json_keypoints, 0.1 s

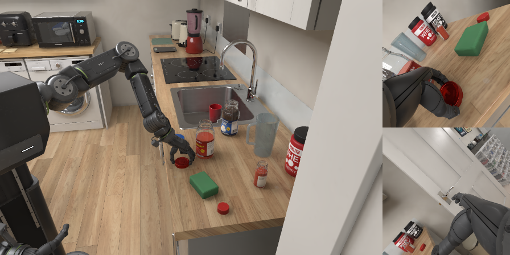R 445 -17 141, 31 95 0, 95 -31 0, 81, tips 12 -31 89, 18 110 90, 3 111 91, -11 111 88, -26 106 69. L 348 488 15, 0 0 -100, -82 -57 0, 56, tips 13 -6 104, 20 -74 105, 5 -75 105, -8 -34 55, -18 -33 50. Camera 875 -180 680, -50 70 -51, 81 58 0
{"right": {"points": [407.9, -131.2, 140.6, 397.2, -1.5, 140.8, 492.9, -32.6, 140.6], "thumb": [12.4, -31.4, 89.0], "index": [17.7, 110.2, 89.7], "middle": [3.2, 110.9, 90.7], "ring": [-10.6, 110.9, 87.9], "little": [-26.0, 105.5, 69.4]}, "left": {"points": [347.8, 488.0, 134.6, 316.7, 466.3, 14.7, 378.7, 509.6, 14.6], "thumb": [12.7, -6.3, 104.5], "index": [19.8, -74.1, 105.4], "middle": [5.2, -74.7, 105.3], "ring": [-8.4, -33.8, 55.1], "little": [-17.7, -32.9, 49.7]}}

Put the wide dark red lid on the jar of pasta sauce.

{"right": {"points": [408.0, -131.2, 140.4, 397.3, -1.5, 140.8, 492.9, -32.7, 140.7], "thumb": [12.3, -31.5, 88.9], "index": [17.7, 109.7, 90.3], "middle": [3.2, 110.8, 90.4], "little": [-26.1, 105.0, 69.8]}, "left": {"points": [347.8, 488.1, 134.7, 324.0, 471.5, 14.7, 371.4, 504.6, 14.7], "thumb": [15.2, -40.8, 97.0], "index": [18.8, -56.6, 103.9], "middle": [5.2, -57.2, 101.8], "ring": [-8.4, -33.8, 52.6], "little": [-17.2, -32.7, 47.8]}}
